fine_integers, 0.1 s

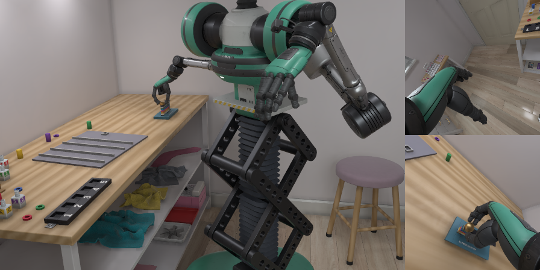R -92 -729 84, -1 0 -100, 60 -80 -1, 25, tips 14 28 124, 24 68 125, 6 67 125, -10 40 59, -21 40 54. L 321 404 333, 0 0 -100, -100 0 0, 96, tips 15 12 123, 21 -106 124, 4 -106 125, -13 -107 122, -28 -104 102. Base. Camera 1012 1027 576, -58 -75 -31, -79 62 -4
-9157,-72910,8387,-29760,-10000,192,2462,1399,2759,12384,2424,6775,12538,593,6668,12463,-994,4007,5925,-2144,3976,5384,32128,40434,33301,22178,-22207,12,9600,1502,1199,12308,2111,-10566,12423,396,-10620,12530,-1256,-10691,12154,-2816,-10438,10222,0,0,0

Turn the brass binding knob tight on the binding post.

-9144,-73089,8444,-26636,-16790,130,2668,1455,2655,12387,2423,6743,12538,593,6752,12462,-994,4007,6437,-2096,3930,5846,32163,40415,33291,22180,-22207,3,9600,1502,1199,12308,2111,-10566,12423,396,-10620,12530,-1256,-10691,12154,-2816,-10438,10222,18,2,-2
